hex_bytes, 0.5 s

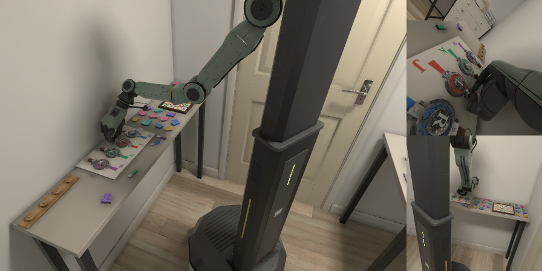R -413 767 966, -27 96 -1, -38 -12 -92, 2, tips 22 40 129, 25 68 131, 8 54 77, -14 52 68. Base. Camera 787, 2 60 80, 100 -3 0

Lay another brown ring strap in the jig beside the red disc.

8047F281F800800800F617EB7588417E889884D80080080B800800800800800800
